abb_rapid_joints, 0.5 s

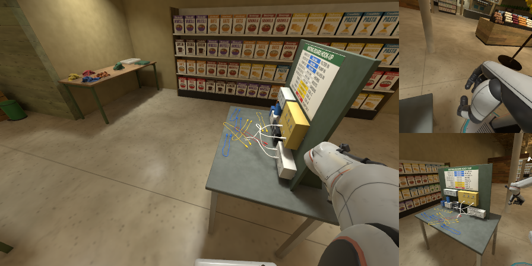R joints 35 -14 133 -68 74 116, 299 -360 1043, 23 -28 -93, -78 -62 -1, 11, tips 25 44 154, 25 90 156, 9 62 105, -14 57 93, -30 55 84. Torso joints 502. Base. Camera 27 160 1584, 81 3 -59, 4 -100 0
MoveAbsJ [35.0,-13.6,132.6,-67.8,73.8,116.3], vmax, fine, tool0;
g_MoveTo 10.8;
Set_thumb [24.5,43.6,154.3];
Set_index [25.0,89.5,156.4];
Set_middle [9.3,61.9,104.9];
Set_ring [-14.4,57.4,93.5];
Set_little [-30.1,55.4,84.2];
Set_torso [502.3];
Set_base [0.0,0.0,0.0];

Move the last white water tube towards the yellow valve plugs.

g_MoveTo 10.2;
Set_thumb [23.9,43.8,154.1];
Set_index [25.3,89.4,155.8];
Set_middle [9.3,62.0,105.1];
Set_ring [-14.5,57.3,92.9];
Set_little [-29.6,55.5,84.3];
Set_base [-28.3,-164.1,4.5];
